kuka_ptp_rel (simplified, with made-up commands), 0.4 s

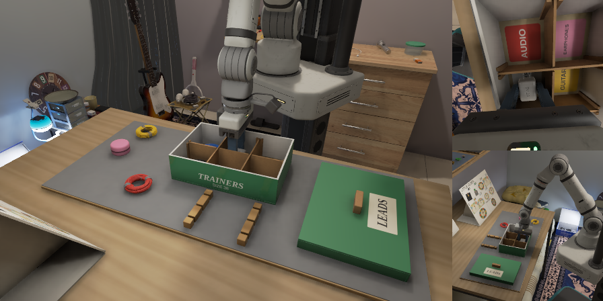R joints -28 33 127 1 20 -91, 423 199 35, 0 1 -100, 88 47 0, 39. Torso joints 484. Camera 858 672 456, -54 -64 -54, -76 65 -1

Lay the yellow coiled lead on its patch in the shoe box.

PTP_REL {A1 0.71, A2 -8.82, A3 -0.37, A4 -0.35, A5 9.16, A6 -0.56}
